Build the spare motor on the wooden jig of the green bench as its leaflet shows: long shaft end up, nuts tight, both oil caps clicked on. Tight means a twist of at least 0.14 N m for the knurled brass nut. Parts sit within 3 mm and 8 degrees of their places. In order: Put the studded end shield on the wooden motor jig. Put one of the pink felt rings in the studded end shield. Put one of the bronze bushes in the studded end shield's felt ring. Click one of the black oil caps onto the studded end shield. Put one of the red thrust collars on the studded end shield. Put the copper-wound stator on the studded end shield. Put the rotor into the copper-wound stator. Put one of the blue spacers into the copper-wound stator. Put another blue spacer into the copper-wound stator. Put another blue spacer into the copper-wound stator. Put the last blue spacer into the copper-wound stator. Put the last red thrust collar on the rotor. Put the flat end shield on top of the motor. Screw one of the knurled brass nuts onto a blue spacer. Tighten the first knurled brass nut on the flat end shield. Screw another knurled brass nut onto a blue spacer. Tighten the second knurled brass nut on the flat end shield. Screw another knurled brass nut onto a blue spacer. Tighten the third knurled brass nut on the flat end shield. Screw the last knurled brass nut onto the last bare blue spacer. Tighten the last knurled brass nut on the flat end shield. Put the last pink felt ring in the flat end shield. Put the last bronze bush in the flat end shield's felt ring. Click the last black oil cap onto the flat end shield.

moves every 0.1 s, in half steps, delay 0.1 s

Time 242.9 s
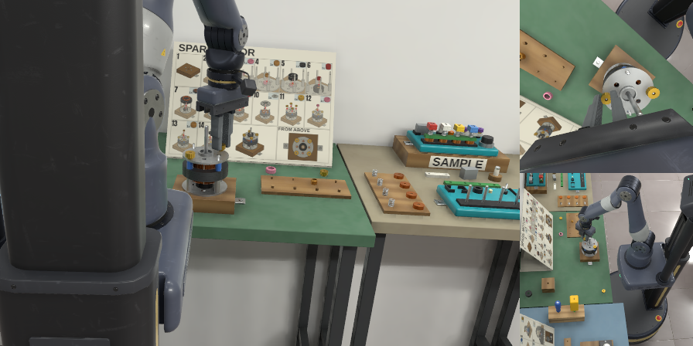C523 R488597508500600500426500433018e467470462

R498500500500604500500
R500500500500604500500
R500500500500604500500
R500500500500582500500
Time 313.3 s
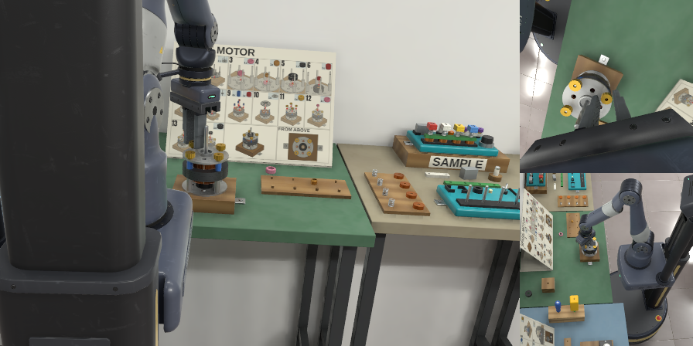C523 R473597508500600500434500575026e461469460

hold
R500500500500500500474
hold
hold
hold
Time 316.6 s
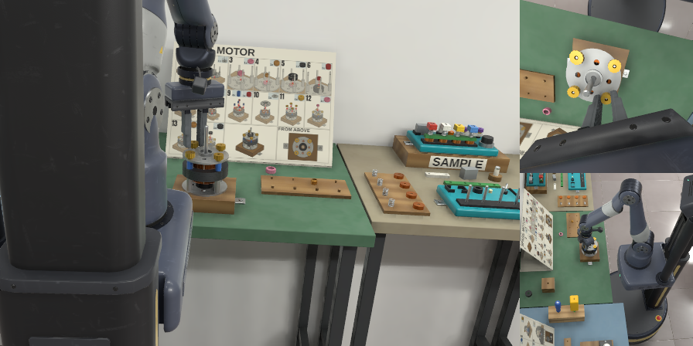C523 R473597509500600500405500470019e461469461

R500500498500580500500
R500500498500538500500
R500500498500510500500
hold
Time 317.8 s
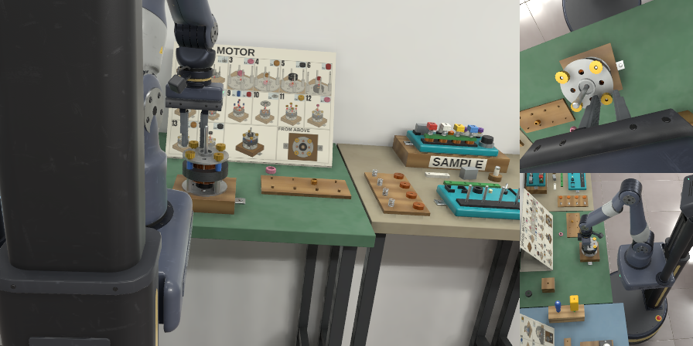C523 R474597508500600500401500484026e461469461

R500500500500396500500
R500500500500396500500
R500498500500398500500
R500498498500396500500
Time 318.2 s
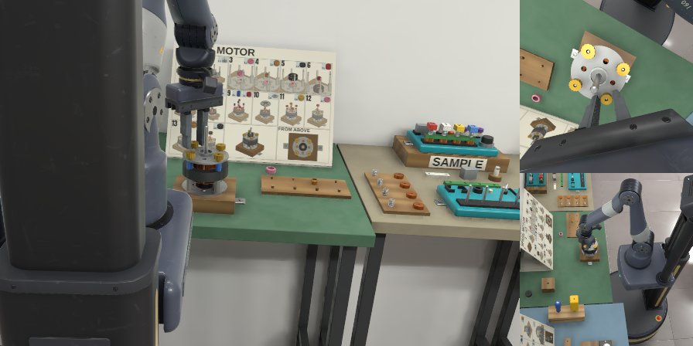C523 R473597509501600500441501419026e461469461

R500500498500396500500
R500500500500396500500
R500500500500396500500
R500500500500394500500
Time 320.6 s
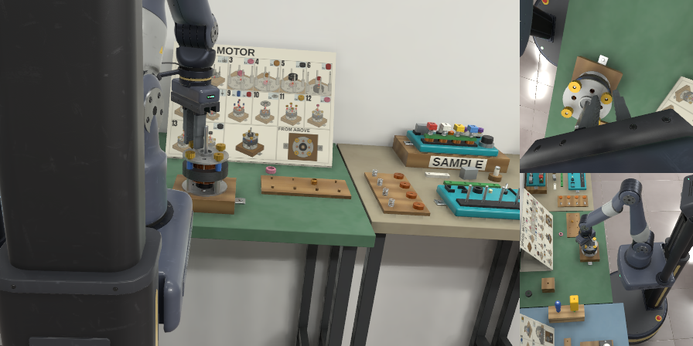C523 R473597508500600500434500575026e461469460

R500500500
hold
R500500498500500500474
hold
hold
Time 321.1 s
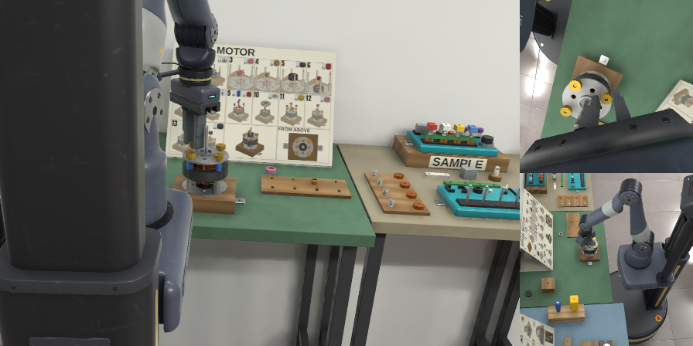C523 R473597508500600500434500575020e461469461

hold
R502500500500524500500
R502500500500566500500
R502500500500596500500
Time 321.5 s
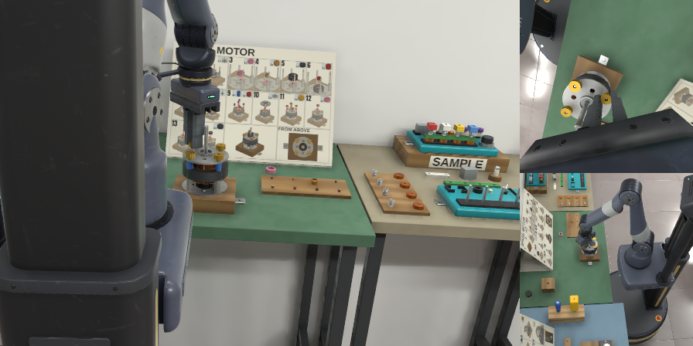C523 R473597508500600500444500583019e461469461

R502500500500604500500
R502500498500602500500
R502500498500602500500
R502500498500606500500
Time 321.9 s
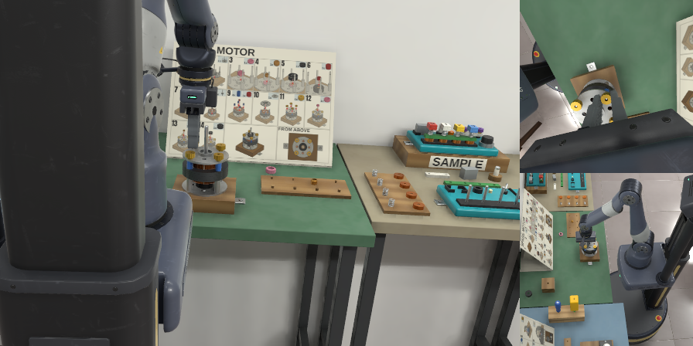C523 R473597508500600500518500598018e461469461

R502500498500604500500
R500500498500606500500
R500500498500604500500
R500500498500604500500
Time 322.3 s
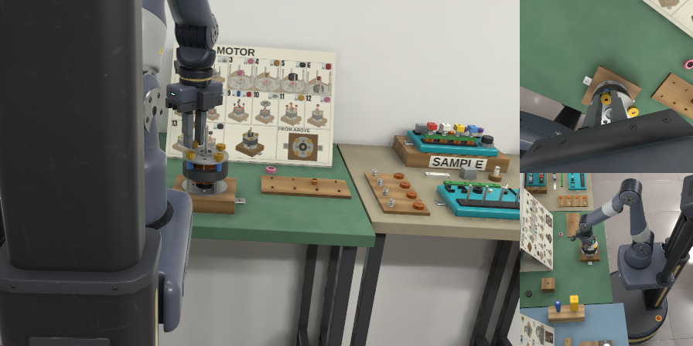C523 R473597509500600501582500557018e461469460

R500500498500606500500
R500500498500606500500
R500500498500604500500
R500500498500604500500
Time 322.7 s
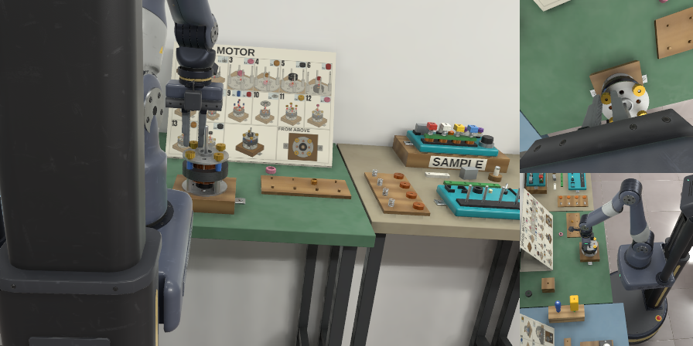C523 R473597509500600501598500481018e461469460

R500500498500602500500
R500500498500604500500
R500500498500604500500
R500500498500604502500
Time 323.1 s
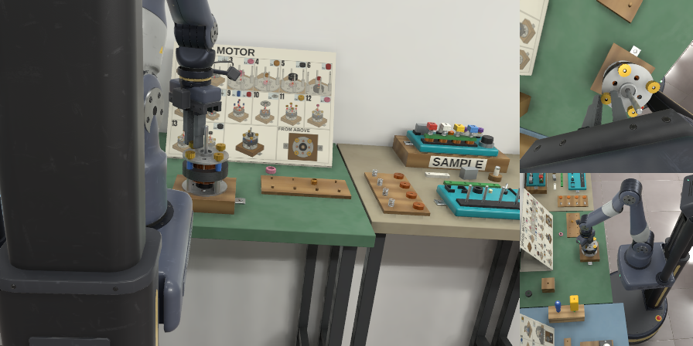C523 R473597509501600501557500418018e461469460

R500500498500604502500
R500500498500606500500
R500500498500606500500
R500500498500606500500
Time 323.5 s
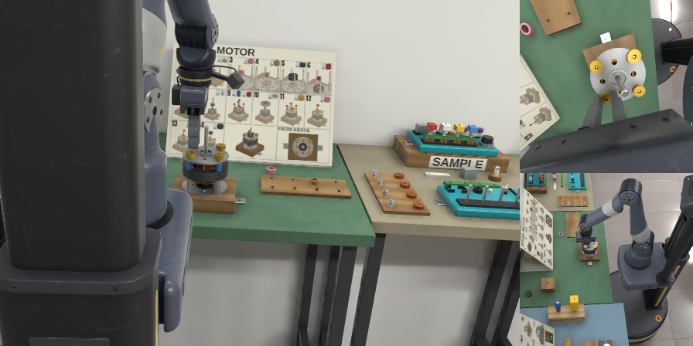C523 R473597508500600501482501402018e461469460

R500500500500604500500
R500500500500602500500
R500500500500604500500
R500500500500606500500
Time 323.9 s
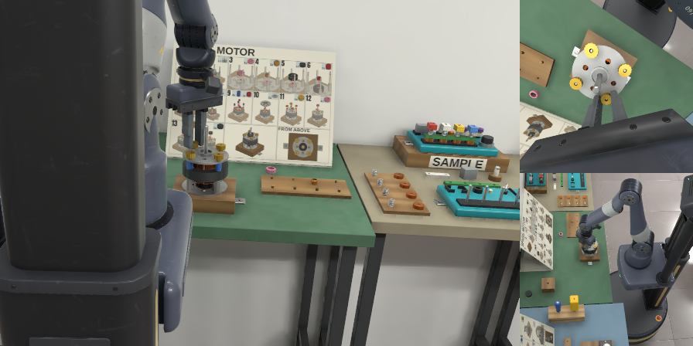C523 R473597508500600501418501443018e461469461

R500500500500604500500
R500500500500582500500
R500500500500540500500
hold
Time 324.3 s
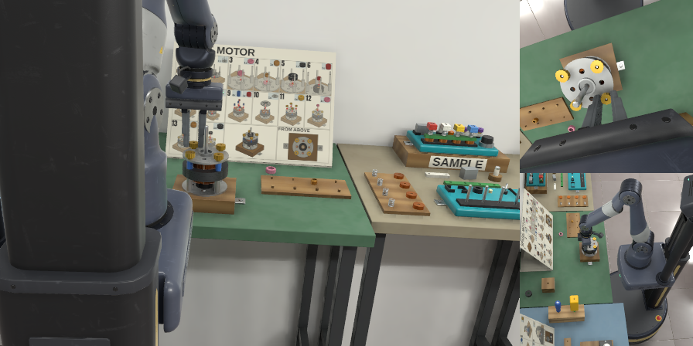C523 R473597508500600500400500505018e461469461

hold
R500500500500500500510
R500500500500500500507
hold
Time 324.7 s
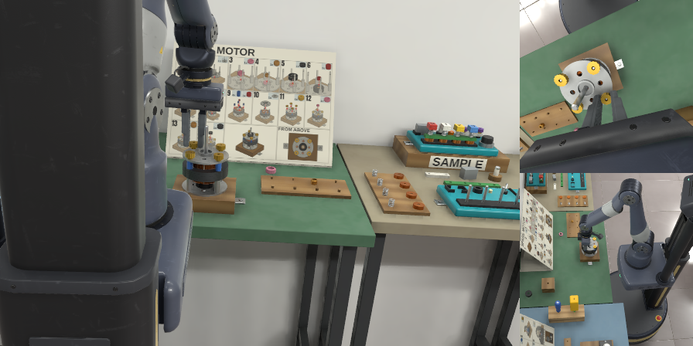C523 R473597508500600500400500507024e461469461

hold
R502498498500492500500
R502498498500456500500
R500500500500418500500
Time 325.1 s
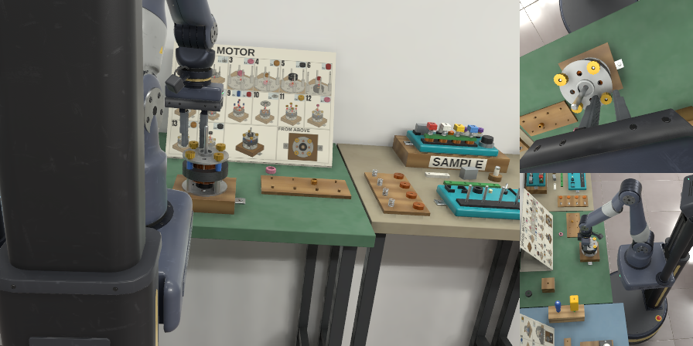C523 R473597508501600500400501500025e461469461

R500500500500398500500
R500500500500396500500
R500498498500394500500
R500498498500394500500
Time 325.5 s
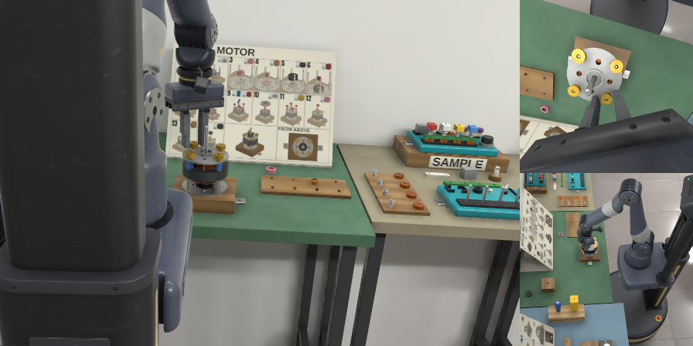C523 R473597509501600500427501432025e461469461

R500500498500396500500
R500500500500398500500
R500500500500396500500
R500500500500396500500
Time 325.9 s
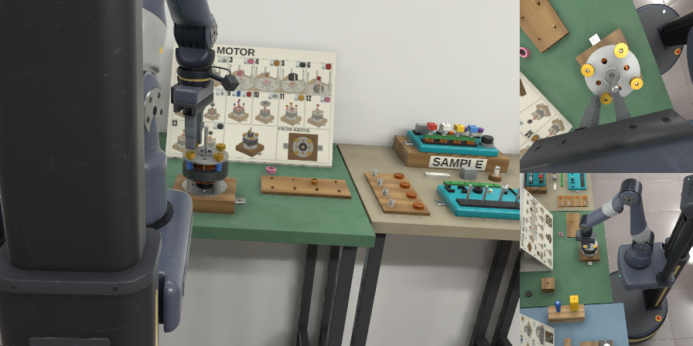C523 R473597508501600501497501400025e461469460

R500500498500396500500
R500498498500396500500
R502498500500396500500
R502500500498398500500
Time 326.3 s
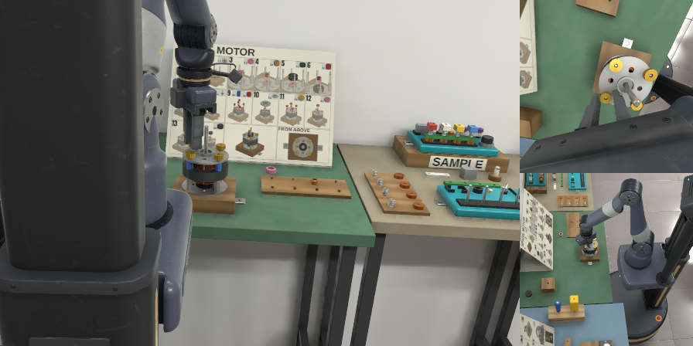C523 R473597508500600501568501427025e461469460

R502500500500396500500
R500500500500394500500
R500498498500398500500
R500498498500398500500
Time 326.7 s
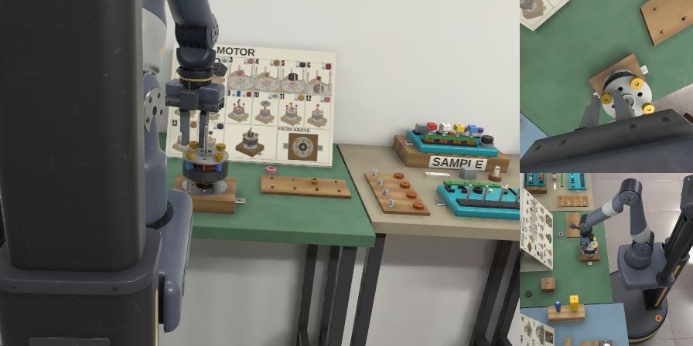C523 R473597508500600501600500497025e461469460

R500500498500396500500
R500500500500394500500
R500500500500398500500
R500500500500396500500
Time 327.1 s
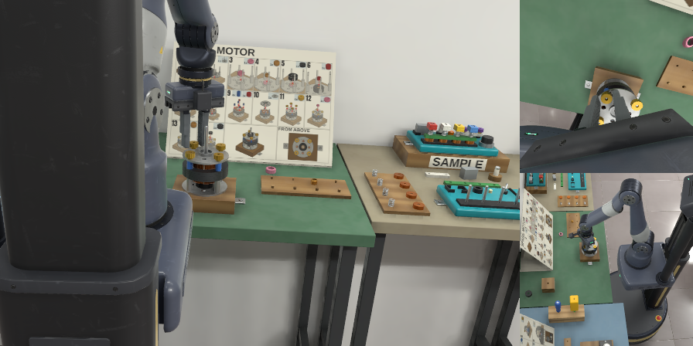C523 R473597508500600500579500561025e461469460

R500500498500394500500
R502498498500396500500
R502498500500398500500
R500500500502396500500
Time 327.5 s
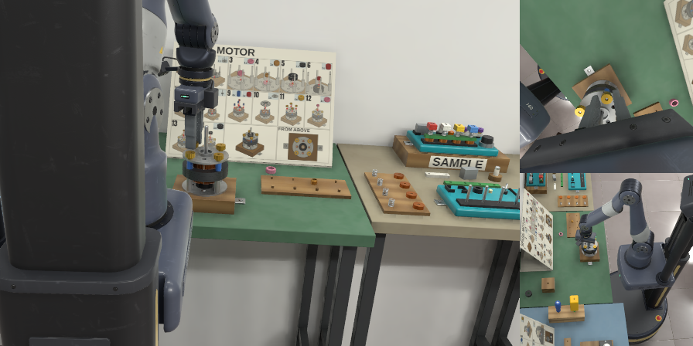C523 R473597508500600500504500600025e461469461

R500500500502394500500
R500498498500404500500
R500498498500440500500
R500500500500478500500
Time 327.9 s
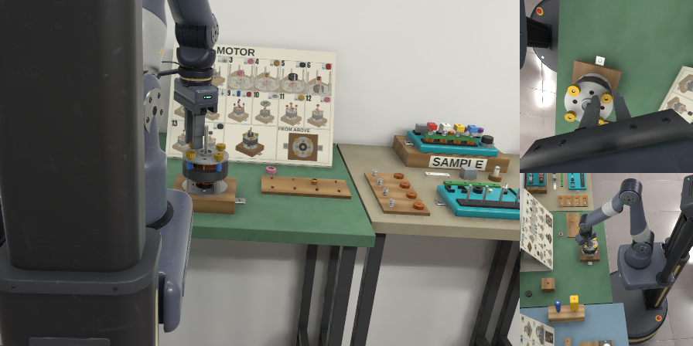C523 R473597508500600500437500577025e461469460

hold
hold
R500500498500500500475
hold
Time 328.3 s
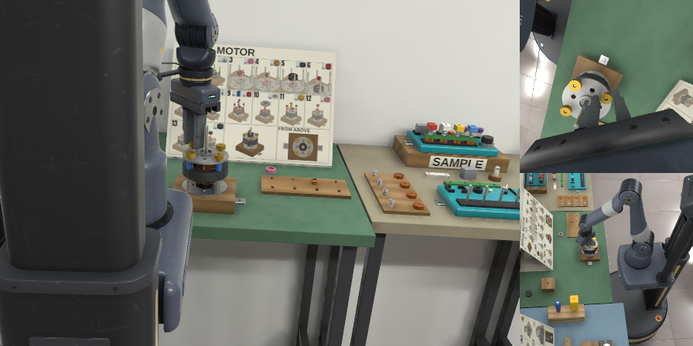C523 R473597508500600500433500575025e461469461

hold
hold
R500498500500508500500
R500498500500544500500
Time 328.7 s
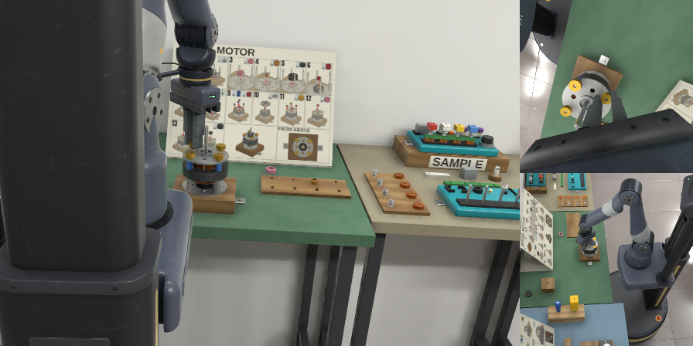C523 R473597508500600500435500576018e461469461

R502498500500582500500
R502498500500602500500
R502498498500604500500
R502498498500604500500
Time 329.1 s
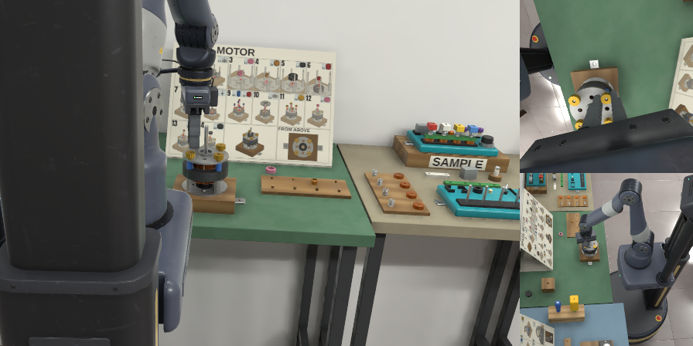C523 R473597508500600500499500600018e461469460

R500498498500604500500
R500498498500604500500
R500498498500604500500
R500498498500604500500
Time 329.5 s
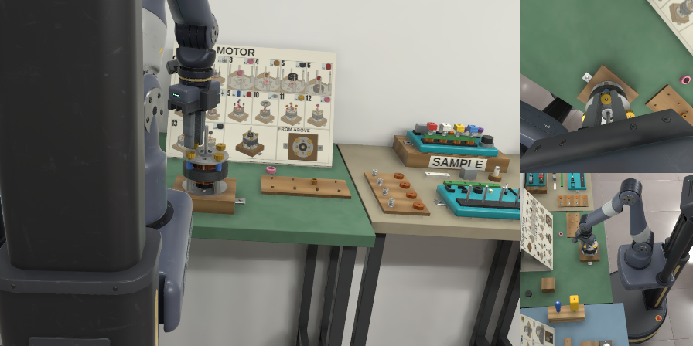C523 R473597509500600501570499572018e461469460

R500498498500604500500
R500498498500604500500
R500498498500604500500
R500498498500604500500
